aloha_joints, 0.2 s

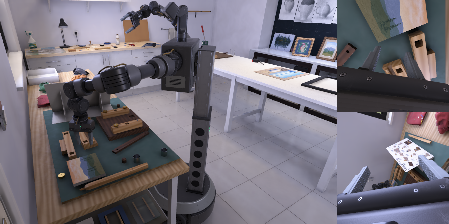R joints 148 61 -113 107 -44 25 -1, 550 -283 590, 60 62 -50, -1 -63 -78, 110. L joints 101 74 -118 94 -72 2 28, 420 580 108, 0 0 -100, 99 17 0, 54. Torso joints 790. Base. Camera -204 1394 736, 21 -88 -43, -97 -24 1
[1.755, 1.300, -2.058, 1.633, -1.255, 0.031, 0.495, 0.49, 2.583, 1.064, -1.974, 1.873, -0.773, 0.432, -0.021, 1.00, 0.790, 0.000, 0.000, 0.000]

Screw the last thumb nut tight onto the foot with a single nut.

[1.726, 1.292, -2.052, 1.522, -1.238, 0.060, 0.751, 0.49, 2.581, 1.066, -1.974, 1.876, -0.772, 0.430, -0.022, 1.00, 0.791, 0.000, 0.000, 0.000]
